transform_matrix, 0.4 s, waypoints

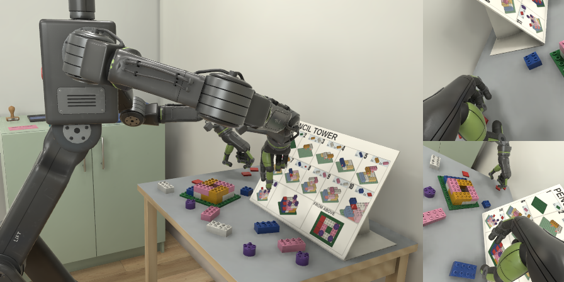R 500 -119 140, 0 0 -100, 27 96 0, 47, tips 15 16 124, 24 77 125, 7 78 125, -10 40 66, -22 39 60. L 538 270 44, 1 0 -100, -82 57 -1, 26, tips 16 -18 106, 16 -75 108, 6 -43 74, -10 -40 66, -21 -39 60. Base. Camera 68 -1175 549, 24 94 -26, 97 -24 3
right matrix: -0.964 0.267 0.000 0.500 0.267 0.964 0.003 -0.119 0.001 0.003 -1.000 0.140; gripper: 0.047; thumb: 0.015 0.016 0.124; index: 0.024 0.077 0.125; middle: 0.007 0.078 0.125; ring: -0.010 0.040 0.066; little: -0.022 0.039 0.060
left matrix: -0.567 -0.823 0.010 0.538 -0.823 0.567 0.000 0.270 -0.006 -0.008 -1.000 0.044; gripper: 0.026; thumb: 0.016 -0.018 0.106; index: 0.016 -0.075 0.108; middle: 0.006 -0.043 0.074; ring: -0.010 -0.040 0.066; little: -0.021 -0.039 0.060
base: 0.000 0.000 0.000

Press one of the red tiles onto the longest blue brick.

right matrix: -0.965 0.261 -0.002 0.500 0.261 0.965 0.004 -0.120 0.003 0.003 -1.000 0.140; gripper: 0.046; thumb: 0.015 0.015 0.124; little: -0.021 0.039 0.060
left matrix: -0.123 -0.992 0.005 0.578 -0.992 0.123 -0.003 0.314 0.002 -0.005 -1.000 0.033; thumb: 0.016 -0.019 0.106; index: 0.016 -0.075 0.107; middle: 0.006 -0.043 0.075; little: -0.021 -0.039 0.059
